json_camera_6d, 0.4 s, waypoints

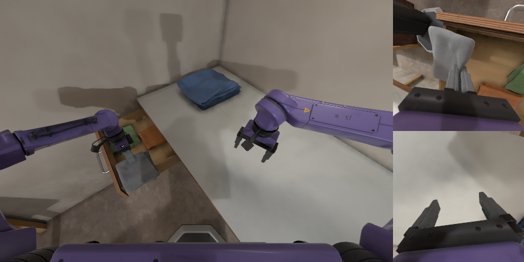R 198 72 534, 0 62 78, -83 -44 35, 94. L -302 127 677, 19 79 58, -55 -40 73, 8. Base. Head 0 52. Camera 1425, 0 -62 -78
{"right": {"position": [0.198, 0.072, 0.534], "rotation": [-0.562, 0.647, -0.515, -0.827, -0.443, 0.347], "gripper": 0.094}, "left": {"position": [-0.302, 0.127, 0.677], "rotation": [-0.812, 0.457, -0.364, -0.553, -0.403, 0.729], "gripper": 0.008}, "base": [0.000, 0.000, 0.000], "head": [-0.001, 0.901]}

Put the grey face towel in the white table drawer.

{"right": {"position": [0.198, 0.072, 0.535], "rotation": [-0.562, 0.647, -0.516, -0.827, -0.442, 0.347], "gripper": 0.094}, "left": {"position": [-0.340, 0.130, 0.764], "rotation": [-0.812, 0.461, -0.358, -0.535, -0.343, 0.772], "gripper": 0.004}, "base": [0.000, 0.000, 0.000], "head": [0.000, 0.901]}
